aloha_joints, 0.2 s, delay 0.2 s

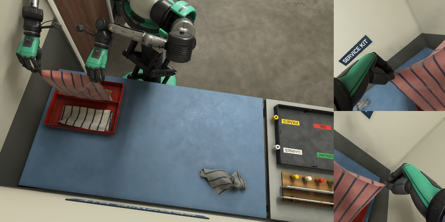R joints 121 49 -110 99 86 -32 25, 600 -101 1206, 33 21 -92, 77 50 39, 0, tips 14 47 123, 23 51 126, 4 50 125, -13 47 122, -27 49 109. L joints 134 32 -112 123 64 -95 111, 472 102 1203, 36 17 -92, -83 -40 -39, 0, tips 16 -38 126, 20 -52 126, 4 -51 127, -12 -47 122, -27 -49 109. Torso joints 326. Base. Camera 674 608 2083, -31 -18 -93, -64 76 7
[2.345, 0.558, -1.951, 2.144, 1.117, -1.660, 1.942, 0.00, 0.016, -0.038, 0.126, 0.020, -0.052, 0.126, 0.004, -0.051, 0.127, -0.012, -0.047, 0.122, -0.027, -0.049, 0.109, 2.115, 0.856, -1.922, 1.720, 1.505, -0.556, 0.440, 0.00, 0.014, 0.047, 0.123, 0.023, 0.051, 0.126, 0.004, 0.050, 0.125, -0.013, 0.047, 0.122, -0.027, 0.049, 0.109, 0.326, 0.000, 0.000, 0.000]

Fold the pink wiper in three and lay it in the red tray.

[2.332, 0.577, -1.962, 2.122, 1.096, -1.634, 1.917, 0.00, 0.017, -0.063, 0.115, 0.020, -0.039, 0.120, 0.005, -0.042, 0.122, -0.012, -0.047, 0.122, -0.027, -0.049, 0.109, 2.089, 0.806, -1.908, 1.653, 1.541, -0.557, 0.404, 0.00, 0.017, 0.064, 0.116, 0.020, 0.039, 0.121, 0.005, 0.044, 0.123, -0.013, 0.047, 0.122, -0.027, 0.049, 0.109, 0.326, 0.000, 0.000, 0.000]
